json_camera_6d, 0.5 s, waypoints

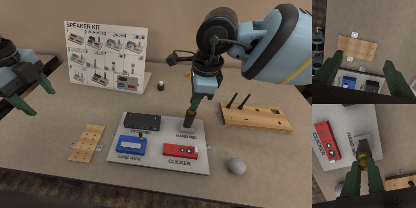R 120 -4 416, 0 66 75, 13 -74 65, 13. L -319 -11 368, 0 66 75, 13 -74 66, 69. Base. Camera 481, 0 -66 -75
{"right": {"position": [0.120, -0.004, 0.416], "rotation": [-0.992, -0.096, 0.086, 0.128, -0.745, 0.655], "gripper": 0.013}, "left": {"position": [-0.319, -0.011, 0.368], "rotation": [-0.992, -0.097, 0.083, 0.127, -0.744, 0.656], "gripper": 0.069}, "base": [0.000, 0.000, 0.000]}

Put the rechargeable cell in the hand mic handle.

{"right": {"position": [0.120, 0.007, 0.428], "rotation": [-0.992, -0.102, 0.079, 0.129, -0.743, 0.657], "gripper": 0.027}, "left": {"position": [-0.319, -0.011, 0.368], "rotation": [-0.992, -0.097, 0.080, 0.126, -0.747, 0.653], "gripper": 0.069}, "base": [0.000, 0.000, 0.000]}
